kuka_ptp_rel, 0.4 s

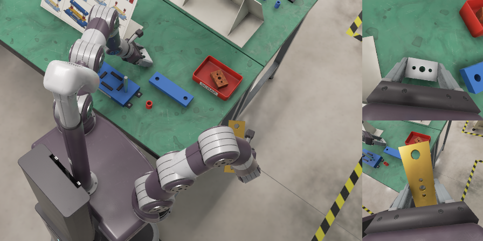R joints 30 18 6 134 78 40 34, 405 -227 275, 46 46 -76, 71 -70 0, 56. L joints 32 63 20 86 121 35 14, 531 355 29, 63 -18 -76, -27 -96 0, 76. Torso joints 828. Base. Camera -300 -459 1802, 37 25 -89, 72 -69 11

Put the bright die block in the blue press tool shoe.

R: PTP_REL {A1 0.10, A2 -0.05, A3 0.02, A4 0.06, A5 -0.01, A6 0.04, A7 -0.10}
R: GRIP(45.9)
L: PTP_REL {A1 -1.88, A2 -8.61, A3 1.44, A4 6.84, A5 1.06, A6 -0.51, A7 -0.23}
L: GRIP(65.5)
